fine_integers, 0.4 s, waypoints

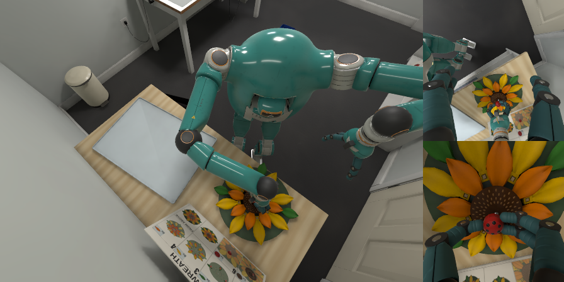R 502 -24 842, -1 0 -100, 76 65 -1, 24, tips 0 -23 129, 12 18 131, -12 19 131. L 359 224 1059, 0 1 -100, 93 36 0, 126, tips 0 75 145, 12 -74 147, -12 -74 147. Base. Camera 651 -150 1711, -42 -10 -90, -13 99 -5
50173,-2421,84206,-13144,-28501,108,2434,0,-2301,12939,1151,1795,13068,-1152,1892,13063,35874,22376,105855,-17659,-25878,-87,12610,0,7515,14544,1152,-7408,14653,-1151,-7408,14653,0,0,0

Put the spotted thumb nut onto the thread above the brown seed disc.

50389,-1663,83571,-13209,-28506,-8,965,0,-2012,12824,1151,1672,13036,-1152,1564,12933,35870,22391,105867,-17748,-25839,-31,12610,0,7514,14544,1152,-7408,14653,-1152,-7408,14653,14,35,0
